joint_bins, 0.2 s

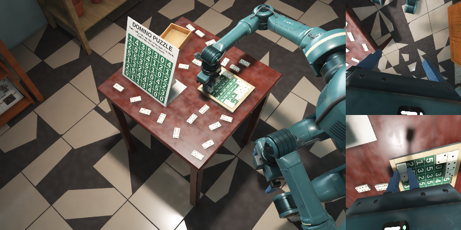R joints 58 66 -63 102 -103 90 86, 438 -354 755, 0 1 -100, -80 -61 0, 23. L joints 91 35 -65 110 -80 113 -103, 395 131 960, 0 0 -100, 0 100 0, 110. Torso joints 261. Base. Camera 690 407 1879, -6 -50 -86, -98 18 -4

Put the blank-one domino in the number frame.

128 126 128 124 127 128 126 30 128 128 128 128 128 128 128 255 128 128 128 128
